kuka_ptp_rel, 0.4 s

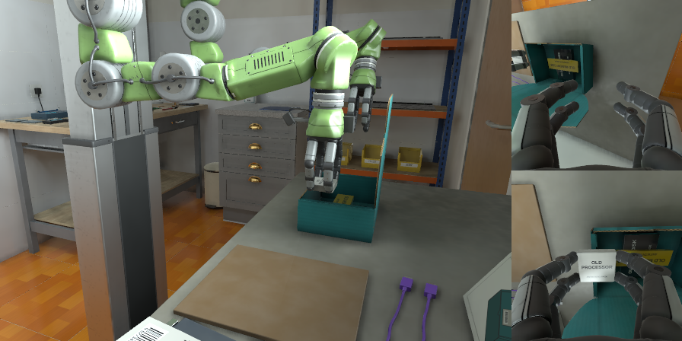R joints -10 -4 88 23 50 -135 -30, 537 -114 969, 0 0 -100, -2 100 0, 51, tips 18 -33 146, 18 34 146, -18 34 146, -18 -33 146. L joints 12 8 86 17 85 -150 -31, 561 209 1047, 1 -37 -93, -2 93 -37, 55, tips 18 36 146, 18 -35 146, -18 -35 146, -18 35 146. Torso joints 737. Base. Camera 682 -833 1189, -37 89 -27, 92 38 1

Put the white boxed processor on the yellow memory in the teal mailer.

R: PTP_REL {A1 -9.48, A2 12.05, A3 -9.74, A4 -5.43, A5 -3.66, A6 5.43, A7 5.85}
R: GRIP(35.9)
L: PTP_REL {A1 0.00, A2 0.04, A3 -0.06, A4 0.00, A5 -0.02, A6 0.02, A7 -0.01}
L: GRIP(55.1)
